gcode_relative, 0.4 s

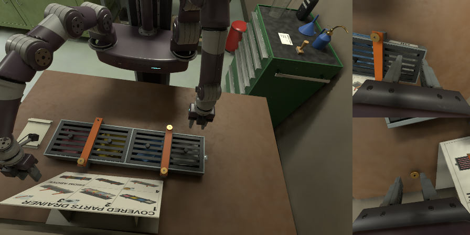R 644 -341 79, 25 0 -97, 1 100 0, 42. L 384 278 156, 0 0 -100, 0 100 0, 42. Base. Camera 770 166 812, -53 3 -85, -8 99 8

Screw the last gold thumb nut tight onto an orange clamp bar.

T1 G91 G1 X16.5 Y4.5 Z-17.1
